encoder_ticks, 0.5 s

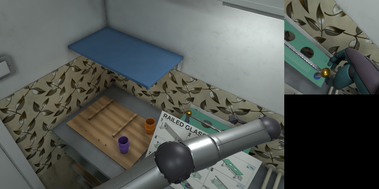R joints 36 59 12 40 15 52 -44, 722 -316 1078, 0 0 -100, 100 10 0, 28, tips 12 24 125, 24 67 125, 6 67 125, -10 40 66, -22 39 59. Torso joints 742. Base. Camera 25 -288 1834, 59 44 -68, 60 -80 0
2456,2720,2182,2501,2217,2644,1545,28,12,24,125,24,67,125,6,67,125,-10,40,66,-22,39,59,742,0,0,2048

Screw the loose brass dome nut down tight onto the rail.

2476,2713,2220,2518,2223,2672,1462,24,18,29,123,24,68,125,6,68,125,-10,40,66,-21,39,59,742,0,0,2049
